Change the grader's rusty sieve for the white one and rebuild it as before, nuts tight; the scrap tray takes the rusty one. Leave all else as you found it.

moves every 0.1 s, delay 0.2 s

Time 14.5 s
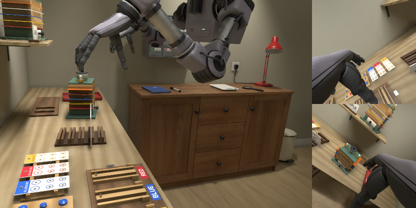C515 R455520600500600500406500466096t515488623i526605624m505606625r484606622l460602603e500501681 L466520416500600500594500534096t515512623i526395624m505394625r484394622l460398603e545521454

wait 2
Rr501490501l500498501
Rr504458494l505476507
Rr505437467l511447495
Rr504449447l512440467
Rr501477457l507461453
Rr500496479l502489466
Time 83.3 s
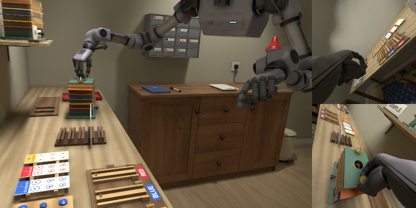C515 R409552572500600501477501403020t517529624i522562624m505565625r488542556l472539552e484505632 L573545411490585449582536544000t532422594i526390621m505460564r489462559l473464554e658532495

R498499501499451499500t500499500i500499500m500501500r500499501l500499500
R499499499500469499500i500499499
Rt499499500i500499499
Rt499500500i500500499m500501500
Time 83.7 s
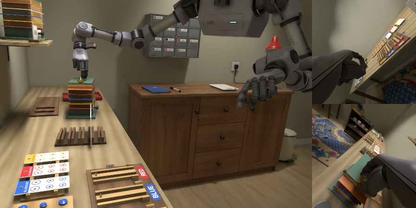C515 R408552572500600500542500409024t518527624i522564625m505566625r488541557l473539552e473503609 L572545410490585449582536544000t532422594i526390621m505460564r489462559l473464554e658532495

Rt499499500i500501500m500502500
R500500500500505500500
R499500500500525500500
R500500501501545500500
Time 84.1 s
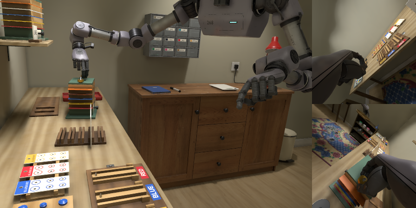C515 R408552572500600500541500409026t517525624i522565624m505568625r488541557l473539552e473503610 L572545410490585449582536544000t532422594i526390621m505460564r489462559l473464554e658532495

R501500500500553500500i500499500
R501500498499554501500t500501500
R500500498499552501500i500497499
R500500498499550501500
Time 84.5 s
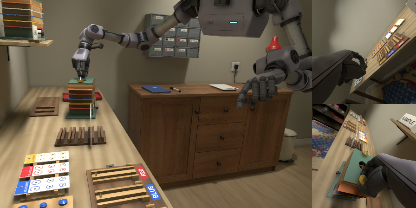C515 R408552572500600502470502405027t517525624i522566625m505568625r488541557l473539552e484506633 L572545411490586449582536544000t532422594i526390621m505460564r489462559l473464554e658532495

R499500498499552501500
R499500498499554501500
R499500499500555501500
R498500499501555501500
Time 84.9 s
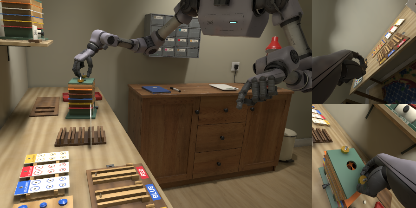C515 R408552571501600500412501453026t517525624i522565624m505568625r488541557l473539552e493515633 L572545411490585449582536544000t532422594i526390621m505460564r489462559l473464554e658532495

R498500500501555501500
R499500500501555500500t498499500i500505501m500499500r500499507l500499506
R499500500501555500500m500495500r500499509l500499508
R499500499501553500500t499500500m500498500
